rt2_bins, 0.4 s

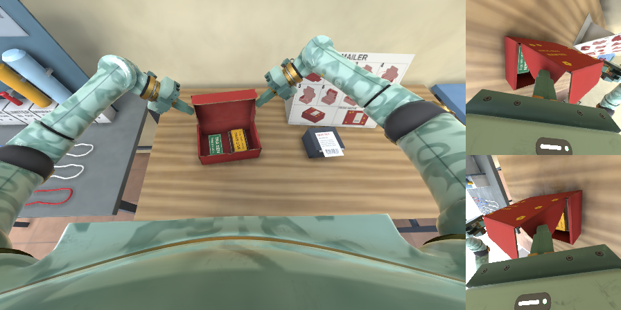R 551 -109 196, -9 66 -75, 10 -74 -67, 0. L 520 140 197, 9 -66 -75, 8 -74 66, 0. Base. Camera 120 -1 609, 47 -1 -88, -3 -100 0

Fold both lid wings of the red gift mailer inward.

0 95 124 109 128 128 128 255 95 124 109 128 128 128 255 128 128 128
